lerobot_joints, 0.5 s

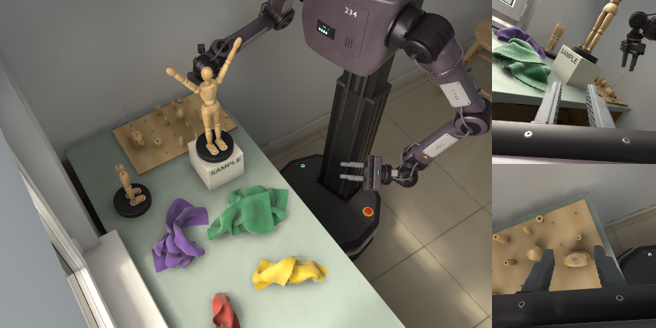R joints -23 20 10 116 -12 -110 -52, 283 -414 925, -26 -43 -86, -85 52 0, 48. L joints -21 38 -65 65 56 66 -108, 193 150 841, 64 -76 12, -72 -54 43, 30. Torso joints 864. Base. Camera 1089 562 2207, -42 -40 -82, -68 73 -2
{"right_j1.pos": -23.3, "right_j2.pos": 20.3, "right_j3.pos": 10.4, "right_j4.pos": 116.3, "right_j5.pos": -11.9, "right_j6.pos": -110.0, "right_j7.pos": -51.5, "right_grip.pos": 44, "left_j1.pos": -21.3, "left_j2.pos": 38.3, "left_j3.pos": -64.6, "left_j4.pos": 65.4, "left_j5.pos": 55.9, "left_j6.pos": 66.3, "left_j7.pos": -108.4, "left_grip.pos": 27, "t1.pos": 863.8, "forward.pos": 0.0, "left.pos": 0.0, "turn_left.pos": 0.0}

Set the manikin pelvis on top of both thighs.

{"right_j1.pos": -22.3, "right_j2.pos": 23.0, "right_j3.pos": 4.3, "right_j4.pos": 105.2, "right_j5.pos": -11.5, "right_j6.pos": -100.4, "right_j7.pos": -45.4, "right_grip.pos": 44, "left_j1.pos": -21.4, "left_j2.pos": 38.3, "left_j3.pos": -64.6, "left_j4.pos": 65.4, "left_j5.pos": 55.9, "left_j6.pos": 66.4, "left_j7.pos": -108.4, "left_grip.pos": 27, "t1.pos": 863.8, "forward.pos": 0.0, "left.pos": 0.0, "turn_left.pos": 0.0}
